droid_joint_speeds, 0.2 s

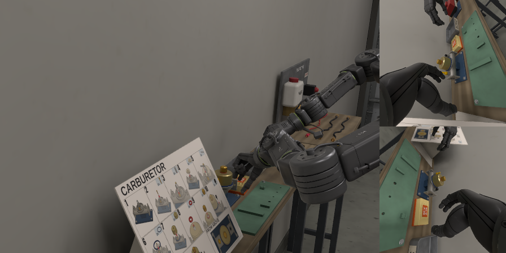R joints 99 60 -126 123 20 -30 42, 505 -180 134, 44 -13 -89, 53 84 14, 40, tips 12 14 105, 20 66 106, 6 66 105, -8 34 55, -18 33 50. L joints 59 57 -81 124 29 -47 18, 496 129 128, 44 13 -89, -52 84 -13, 60, tips 12 -3 104, 20 -75 105, 5 -76 105, -8 -34 55, -18 -33 50. Torso joints 856. Base. Camera 95 1419 661, 39 -88 -27, -91 -42 5

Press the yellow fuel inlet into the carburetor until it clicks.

done
